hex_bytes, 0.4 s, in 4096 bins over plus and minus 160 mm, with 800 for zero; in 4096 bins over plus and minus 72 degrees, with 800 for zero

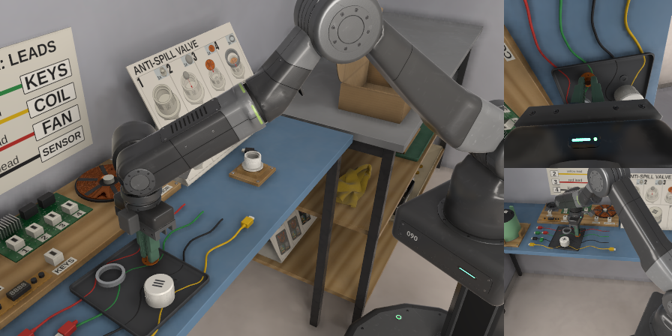R -183 617 674, 0 100 0, 77 0 -64, 11. Camera 644, 1 54 84, 100 -1 0

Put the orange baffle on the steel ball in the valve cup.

9167DB4ED82280379EFFF
